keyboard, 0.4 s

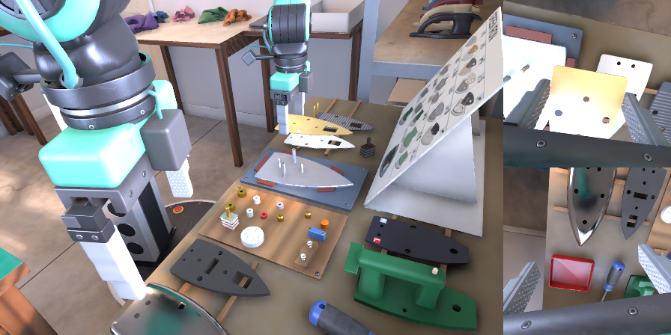R -109 213 214, 0 100 0, 17 0 99, 110. L 53 366 684, -2 100 0, 48 0 88, 80. Base. Camera 1254, -6 58 81, 99 11 0

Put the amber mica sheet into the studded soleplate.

L> a32 f9 s64 x3
